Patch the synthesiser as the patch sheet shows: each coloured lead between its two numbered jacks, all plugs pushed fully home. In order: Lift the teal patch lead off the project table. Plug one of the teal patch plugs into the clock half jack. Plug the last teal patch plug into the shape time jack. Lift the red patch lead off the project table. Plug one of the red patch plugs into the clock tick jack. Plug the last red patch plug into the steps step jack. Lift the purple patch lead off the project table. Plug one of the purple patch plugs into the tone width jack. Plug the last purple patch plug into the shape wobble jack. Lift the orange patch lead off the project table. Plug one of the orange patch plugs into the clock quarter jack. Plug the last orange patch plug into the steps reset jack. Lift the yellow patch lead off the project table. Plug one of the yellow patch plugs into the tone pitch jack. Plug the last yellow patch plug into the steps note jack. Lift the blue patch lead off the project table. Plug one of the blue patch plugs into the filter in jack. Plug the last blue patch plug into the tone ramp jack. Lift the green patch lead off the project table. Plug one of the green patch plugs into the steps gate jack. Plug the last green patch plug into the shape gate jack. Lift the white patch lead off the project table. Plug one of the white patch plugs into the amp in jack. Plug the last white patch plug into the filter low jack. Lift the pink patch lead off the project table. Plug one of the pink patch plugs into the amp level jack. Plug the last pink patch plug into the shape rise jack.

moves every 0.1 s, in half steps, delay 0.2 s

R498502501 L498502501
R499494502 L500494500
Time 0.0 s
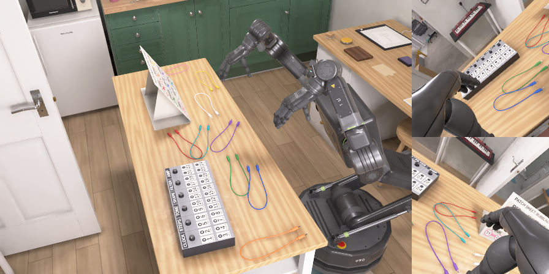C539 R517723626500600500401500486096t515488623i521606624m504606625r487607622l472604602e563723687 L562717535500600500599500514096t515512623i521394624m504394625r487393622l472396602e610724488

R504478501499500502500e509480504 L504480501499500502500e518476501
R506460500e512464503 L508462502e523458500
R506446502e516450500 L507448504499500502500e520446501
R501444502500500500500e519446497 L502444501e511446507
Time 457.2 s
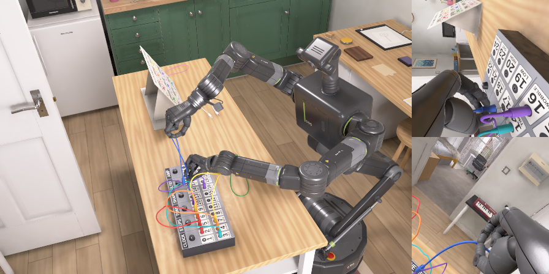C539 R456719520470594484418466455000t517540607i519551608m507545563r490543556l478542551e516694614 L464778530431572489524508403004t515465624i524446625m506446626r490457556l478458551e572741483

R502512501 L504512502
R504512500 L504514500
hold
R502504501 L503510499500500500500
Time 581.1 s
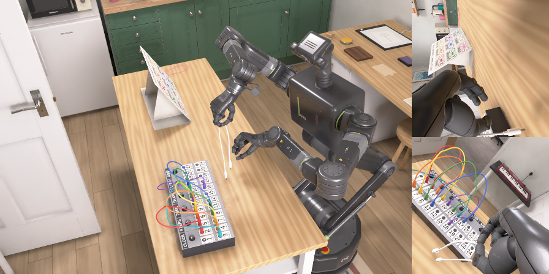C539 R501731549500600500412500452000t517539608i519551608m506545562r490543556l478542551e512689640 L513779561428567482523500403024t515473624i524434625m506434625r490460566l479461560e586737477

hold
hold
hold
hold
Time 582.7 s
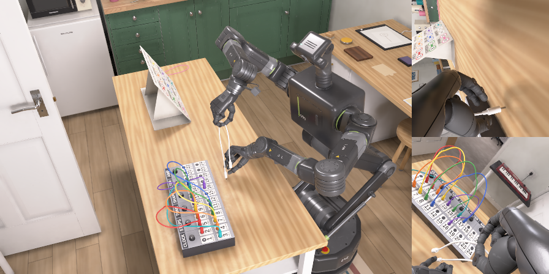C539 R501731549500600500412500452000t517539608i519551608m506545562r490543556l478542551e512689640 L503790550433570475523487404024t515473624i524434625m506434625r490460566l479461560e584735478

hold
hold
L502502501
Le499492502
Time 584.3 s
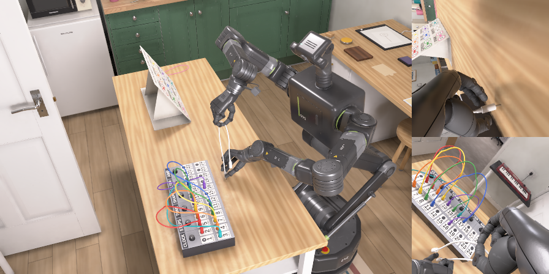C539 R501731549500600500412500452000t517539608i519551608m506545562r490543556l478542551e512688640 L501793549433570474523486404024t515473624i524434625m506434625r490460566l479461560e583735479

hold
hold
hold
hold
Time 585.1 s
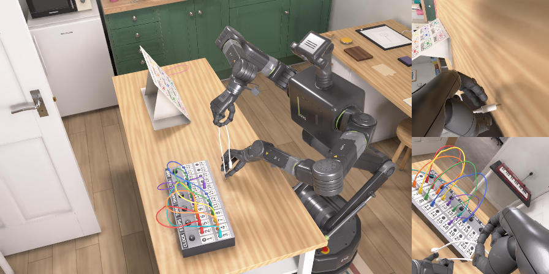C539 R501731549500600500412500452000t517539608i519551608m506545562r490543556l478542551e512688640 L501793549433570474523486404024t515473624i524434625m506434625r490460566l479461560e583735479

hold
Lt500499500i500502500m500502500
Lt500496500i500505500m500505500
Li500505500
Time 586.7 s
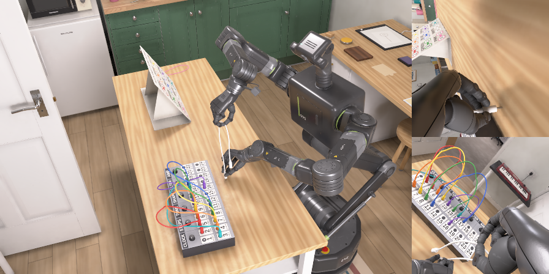C539 R501731549500600500412500452000t517539608i519551608m506545562r490543556l478542551e512689640 L501793549433570474523486404004t515465624i524446625m506446625r490460565l479461558e583735479

Li499506498l501499498
Lr500500497l500500498
Lt501488496r500500497l500500498
Lt501487496l500500498
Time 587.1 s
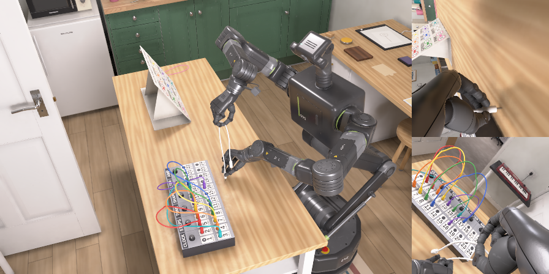C539 R501731549500600500412500452000t517539608i519551608m506545562r490543556l478542551e512688640 L501793549433570474523486404004t515465624i524446626m507446625r490460562l479460555e583735479

Li498507497m499506497r500499497l500499498
Ll500499498
hold
Lr500499499l500499499
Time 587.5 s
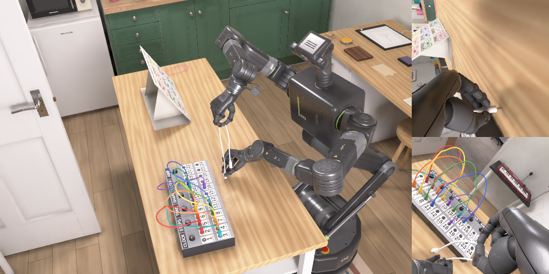C539 R501731549500600500412500452000t517539608i519551608m506545562r490543556l478542551e512688640 L501793549433570474523486404004t515465624i524447625m506446625r490459558l479460553e583735479

Lt502486496l500499499
hold
Lr499499499
Lt502486495i498507498m500507497
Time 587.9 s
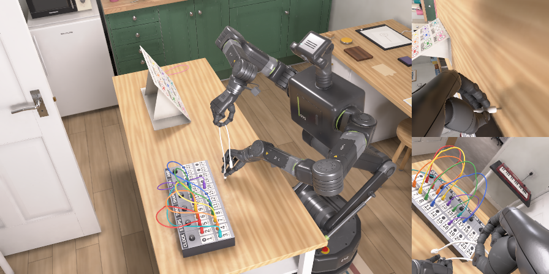C539 R501731549500600500412500452000t517539608i519551608m506545562r490543556l478542551e512688640 L501793549433570474523486404003t515465624i524448625m506446625r490458557l478458551e583735479

R501490503 L503490504502500501500t502485495r499499499
R498472504 L501468507506500501500
R493450505e512486502 L498442512511500501500m499508496
R485434510e517482502 L493424517515500501500
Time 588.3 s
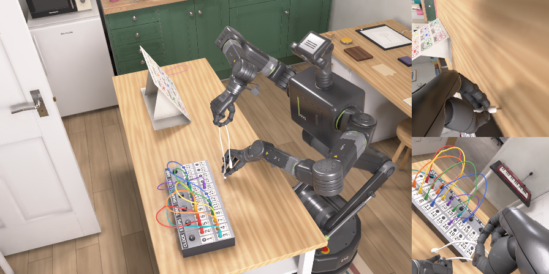C539 R500729549500600500412500452000t517539608i519551608m506545562r490543556l478542551e512688640 L501791550433570475523487403003t515464624i524448626m506446626r490458556l478458551e584734479

R472428514e512486502 L482422522520498501500
R453434516e507492499 L463430523521498502500
R434454508 L444452516517500502500
R419480495 L426478499511500501500
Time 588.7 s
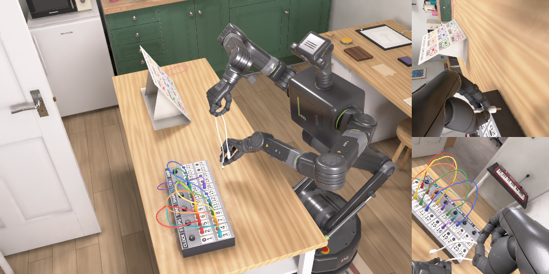C539 R497717551500600500412500452000t517539608i519551608m506545562r490543556l478542551e515686641 L499778553432571482523497403002t515464624i524448626m505446625r490457556l478458551e584728479

R413496485 L416496487506500501500
R411502480 L414502483506500501500
R414500479e492518451 L415500484505500503500
R413500481e496518444 L416498483505500503500
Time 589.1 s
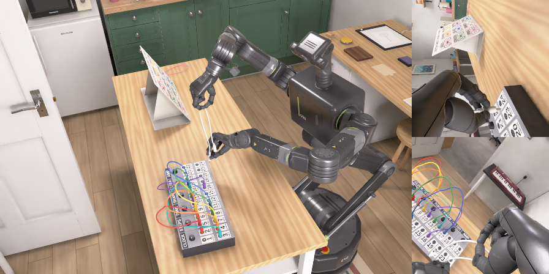C539 R481711550501600500412501452000t517539608i519551608m506545562r490543556l478542551e513688637 L484771553432572488524506403002t515464624i524448626m505446625r490457556l478458551e578726484

R418504484e495522441 L421504483504500502500
R427512484e495526441 L429512485504500502500
R448518488e497522455 L448518491504500502500
R475522496 L478520495
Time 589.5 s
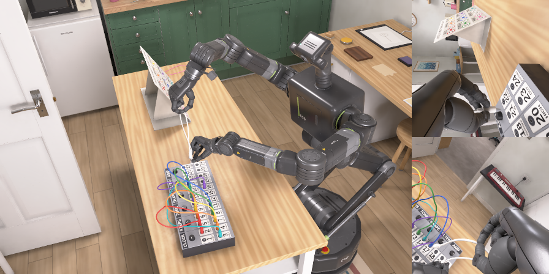C539 R462711546501600500412501452000t517539608i519551608m506545562r490543556l478542551e512692626 L466771549432572491523510403002t515464624i524448626m505446625r490457556l478458551e570734491

R497516501499498502500 L496516498
R505508503
hold
hold
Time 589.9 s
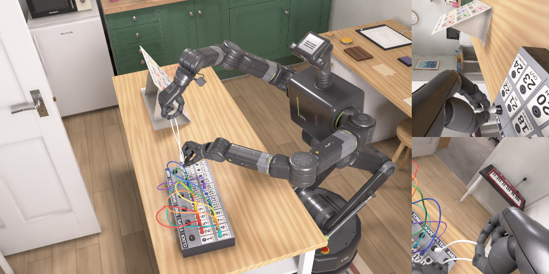C539 R455715544500600500412500452000t517539608i519551608m506545562r490543556l478542551e510695622 L459775548431572492523512403002t515464624i524448626m505446625r490457556l478458551e566740494

L502502501
hold
R504500500 L504500502
hold
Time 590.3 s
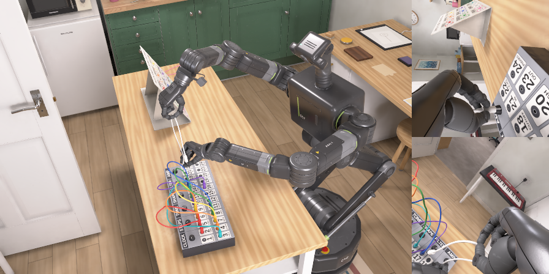C539 R455715544500600500412500452000t517539608i519551608m506545562r490543556l478542551e510696622 L459775548431572492523512403002t515464624i524448626m505446625r490457556l478458551e566740495

hold
R504500500
hold
hold
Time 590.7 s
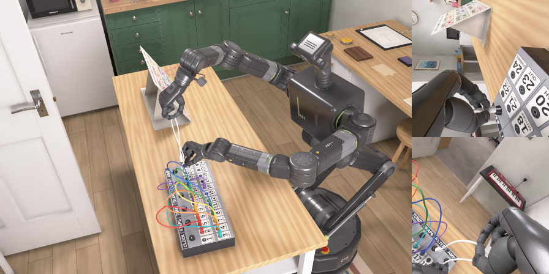C539 R455715544500600500412500452000t517539608i519551608m506545562r490543556l478542551e510696622 L459775548431572492523512403002t515464624i524448626m505446625r490457556l478458551e566740494

hold
hold
hold
hold
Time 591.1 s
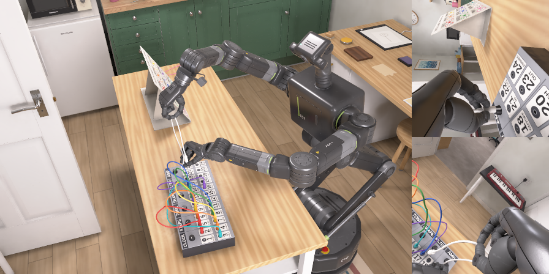C539 R455715544500600500412500452000t517539608i519551608m506545562r490543556l478542551e510695622 L459775548431572492523512403002t515464624i524448626m505446625r490457556l478458551e566740494

hold
hold
hold
hold
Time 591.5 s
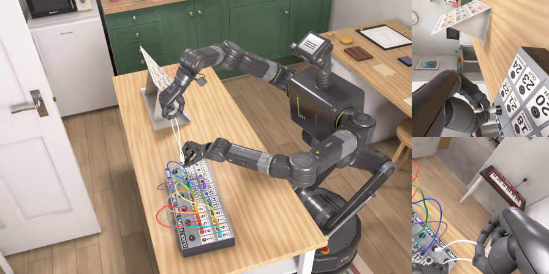C539 R455715544500600500413500452000t517539608i519551608m506545562r490543556l478542551e510695622 L459775548431572492523512403002t515464624i524448626m505446625r490457556l478458551e566740494

hold
hold
hold
hold
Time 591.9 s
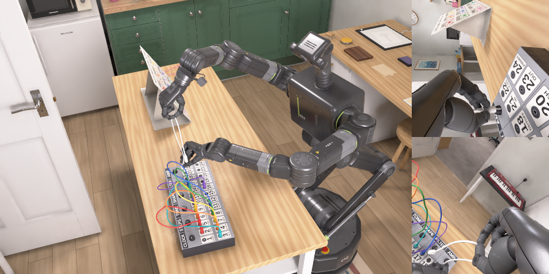C539 R455715544500600500412500452000t517539608i519551608m506545562r490543556l478542551e510695622 L459775548431572492523512403002t515464624i524448626m505446625r490457556l478458551e566740494

hold
hold
R504504502 L502502501500500496500
R504510500 L503504499498500490500
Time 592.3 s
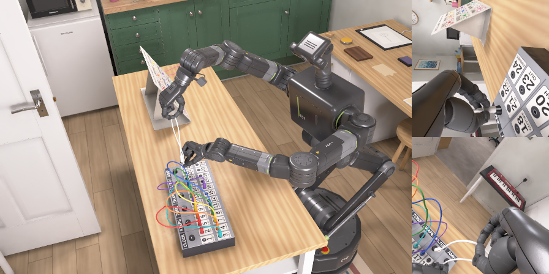C539 R455715544500600500412500452000t517539608i519551608m506545562r490543556l478542551e510695622 L459775548431572492523512403002t515464624i524448626m505446625r490457556l478458551e566740494

R504514500 L501504498499500486500
R504514500 L501504498499500486500
R504512500 L502506501499500488500
R504512500 L502508501499500493500
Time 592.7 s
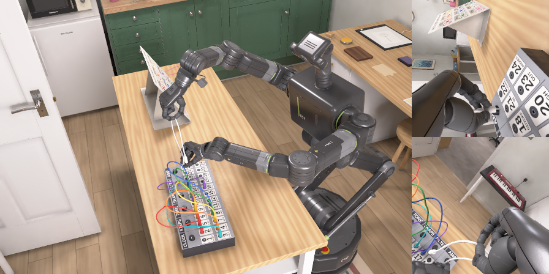C539 R455716543500600500413500452000t517539608i519551608m506545562r490543556l478542551e510696622 L460776548436576492524510403002t515464624i524448626m505446625r490457556l478458551e565740496

R502512501 L503510499498500495500
R502514501 L503512499
R504514500 L503512499
R504512500 L503512499
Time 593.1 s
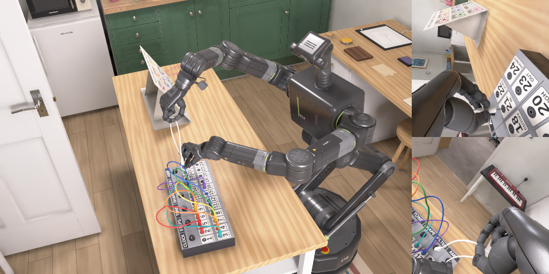C539 R455719543500600500413500452000t517539608i519551608m506545562r490543556l478542551e509697623 L460778548441580492524508403002t515464624i524448626m505446625r490457556l478458551e563740498

R504510500 L503512499
R502512501 L502514501
L502512501
hold
